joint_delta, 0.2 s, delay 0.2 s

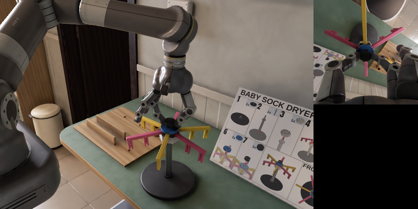R joints -51 70 -93 116 39 103 149, 519 -71 1089, -1 3 -100, -41 91 3, 28, tips 0 -27 176, 30 94 176, 0 24 177, -30 96 176. Torso joints 876. Base. Camera -2 -524 1497, 63 62 -46, 70 -71 1

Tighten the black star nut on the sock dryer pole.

R509590444506501627686486t500513496i500500500m500480493r500500500 T499 B500500500
